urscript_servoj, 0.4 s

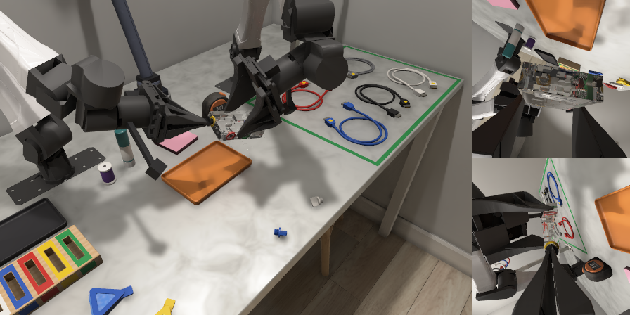R joints 19 -31 157 -8 37 -105, 316 -95 150, 24 93 -28, -20 -23 -95, 3. L joints 31 29 79 61 26 -63, 344 -30 131, -40 -81 -43, 92 -32 -24, 60. Camera 738 -427 513, -54 54 -64, 72 69 -2
servoj([0.3302, -0.5443, 2.7369, -0.1378, 0.6392, -1.8366]) # right
rq_move(245) # right
servoj([0.5413, 0.5094, 1.3833, 1.0674, 0.4484, -1.1040]) # left
rq_move(52) # left

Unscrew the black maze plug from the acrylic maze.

servoj([0.3221, -0.5616, 2.7369, -0.1083, 0.6309, -1.8806]) # right
rq_move(255) # right
servoj([0.5464, 0.5093, 1.3833, 1.0659, 0.4414, -1.0953]) # left
rq_move(87) # left
